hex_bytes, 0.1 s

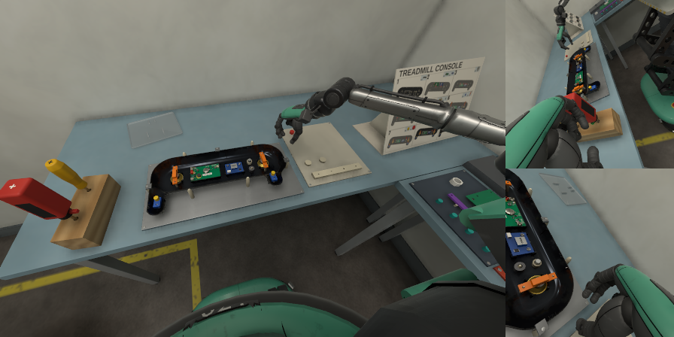R 127 417 465, 1 100 -1, -71 1 70, 29, tips 15 24 124, 24 68 125, 6 69 125, -10 40 63, -22 40 56. L -521 292 95, 0 100 -1, -87 0 -49, 16, tips 17 -25 107, 17 -68 108, 6 -43 74, -10 -41 66, -21 -39 59. Base. Head -15 47. Camera 515, 2 79 62, 100 -2 0

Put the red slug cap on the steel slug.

7008797FD80D801886AF880080080080080080080080080080080580C7FF80080C800800800800800800D72800800800800800800800800800800800800800800800800800800800800
